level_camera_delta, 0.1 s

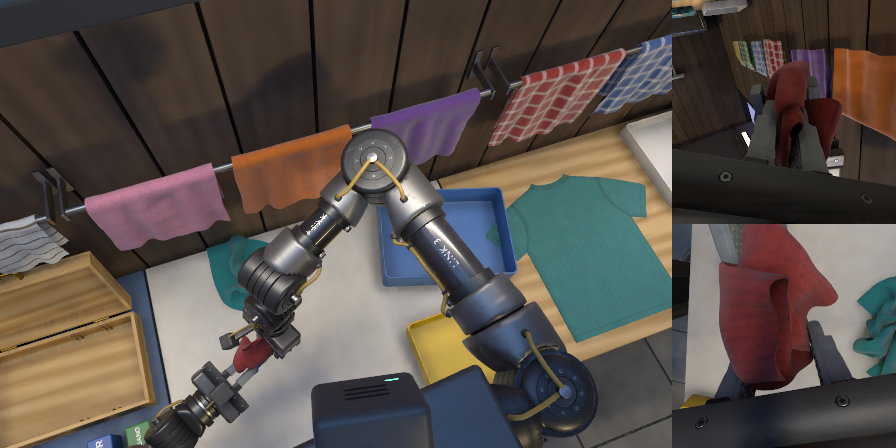R -127 1012 200, -13 98 -13, -71 0 71, 42. L -149 1004 174, 70 4 71, -65 -37 66, 13. Camera 1284, 0 91 42, 100 0 0

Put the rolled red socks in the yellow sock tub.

R500500500500500500500 L500500500500500500496
